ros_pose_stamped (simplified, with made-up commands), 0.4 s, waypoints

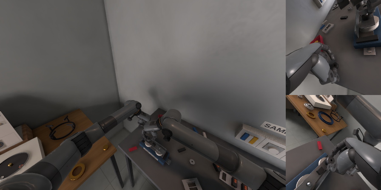R 488 40 92, 1 1 -100, 22 98 1, 12, tips 17 26 124, 25 64 125, 6 45 64, -14 43 56. L 630 84 11, 0 0 -100, -13 99 0, 14, tips 17 -25 107, 26 -67 109, 6 -44 75, -13 -40 67. Base. Camera 138 16 620, 83 15 -54, 18 -98 0
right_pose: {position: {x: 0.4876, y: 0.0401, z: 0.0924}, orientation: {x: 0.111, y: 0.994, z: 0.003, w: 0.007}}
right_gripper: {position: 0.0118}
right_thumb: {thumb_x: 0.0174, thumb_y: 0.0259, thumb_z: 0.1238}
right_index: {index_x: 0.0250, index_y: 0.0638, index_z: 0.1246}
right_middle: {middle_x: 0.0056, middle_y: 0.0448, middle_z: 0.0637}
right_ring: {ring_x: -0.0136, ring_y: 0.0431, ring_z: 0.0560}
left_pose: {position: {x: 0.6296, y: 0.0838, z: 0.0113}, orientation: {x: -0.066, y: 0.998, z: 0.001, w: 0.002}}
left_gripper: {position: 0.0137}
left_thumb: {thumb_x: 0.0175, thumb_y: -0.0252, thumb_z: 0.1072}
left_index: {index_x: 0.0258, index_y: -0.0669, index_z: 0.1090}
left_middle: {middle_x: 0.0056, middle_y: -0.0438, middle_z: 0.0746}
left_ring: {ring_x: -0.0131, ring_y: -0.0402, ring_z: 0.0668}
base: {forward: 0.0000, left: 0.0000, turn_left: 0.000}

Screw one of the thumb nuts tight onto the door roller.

right_pose: {position: {x: 0.4870, y: 0.0392, z: 0.0896}, orientation: {x: 0.145, y: 0.989, z: 0.003, w: 0.007}}
right_gripper: {position: 0.0000}
right_thumb: {thumb_x: 0.0191, thumb_y: 0.0347, thumb_z: 0.1222}
right_index: {index_x: 0.0241, index_y: 0.0548, index_z: 0.1218}
right_middle: {middle_x: 0.0056, middle_y: 0.0449, middle_z: 0.0637}
right_ring: {ring_x: -0.0134, ring_y: 0.0426, ring_z: 0.0564}
left_pose: {position: {x: 0.6294, y: 0.0838, z: 0.0113}, orientation: {x: -0.067, y: 0.998, z: 0.002, w: 0.002}}
left_gripper: {position: 0.0138}
left_thumb: {thumb_x: 0.0176, thumb_y: -0.0253, thumb_z: 0.1072}
left_index: {index_x: 0.0255, index_y: -0.0668, index_z: 0.1089}
left_middle: {middle_x: 0.0056, middle_y: -0.0440, middle_z: 0.0741}
left_ring: {ring_x: -0.0132, ring_y: -0.0404, ring_z: 0.0665}
